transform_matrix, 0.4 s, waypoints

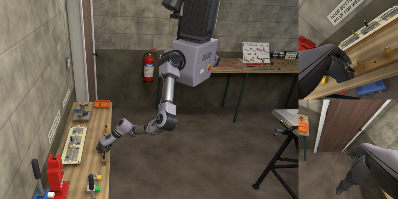R 454 -396 1216, 0 0 -100, 100 0 0, 96, tips 15 -12 123, 26 105 124, 5 106 125, -16 106 122, -40 102 103. L 250 553 900, 6 10 -99, -57 -81 -12, 24, tips 15 -27 124, 22 -66 125, 5 -67 126, -11 -40 66, -27 -38 59. Base. Camera -654 1324 1892, 53 -71 -46, -78 -62 5
right matrix: 0.000 1.000 0.000 0.454 1.000 0.000 -0.001 -0.396 -0.001 0.000 -1.000 1.216; gripper: 0.096; thumb: 0.015 -0.012 0.123; index: 0.026 0.105 0.124; middle: 0.005 0.106 0.125; ring: -0.016 0.106 0.122; little: -0.040 0.102 0.103
left matrix: 0.819 -0.569 0.064 0.250 -0.573 -0.813 0.099 0.553 -0.004 -0.118 -0.993 0.900; gripper: 0.024; thumb: 0.015 -0.027 0.124; index: 0.022 -0.066 0.125; middle: 0.005 -0.067 0.126; ring: -0.011 -0.040 0.066; little: -0.027 -0.038 0.059
base: 0.000 0.000 0.000

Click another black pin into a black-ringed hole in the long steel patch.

right matrix: 0.000 1.000 0.000 0.454 1.000 0.000 0.000 -0.396 0.000 0.000 -1.000 1.216
left matrix: 0.819 -0.570 0.065 0.250 -0.573 -0.813 0.099 0.552 -0.004 -0.118 -0.993 0.897; gripper: 0.020; thumb: 0.015 -0.030 0.124; index: 0.022 -0.064 0.125; middle: 0.005 -0.063 0.125
